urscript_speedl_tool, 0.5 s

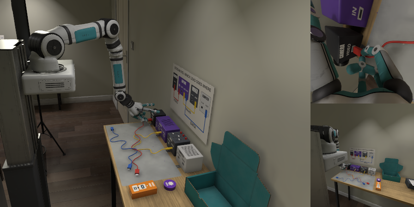R -27 703 1451, 66 73 17, -72 55 43, 88, tips 0 -124 124, 9 -5 142, -12 -17 93, -7 10 143, -112 -36 130. Base. Camera 745, 2 37 93, 100 -5 0

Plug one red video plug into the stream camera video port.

speedl(in_tool([-0.010, -0.002, 0.002, 0.00, 0.00, 0.00]), a=5)
rq_move(136)
set_thumb([0.000, 0.000, 0.000])
set_index([0.006, 0.002, 0.003])
set_middle([0.000, 0.000, 0.000])
set_ring([0.000, 0.000, 0.000])
set_little([0.000, 0.000, 0.000])
set_base([0.000, 0.000, 0.000])
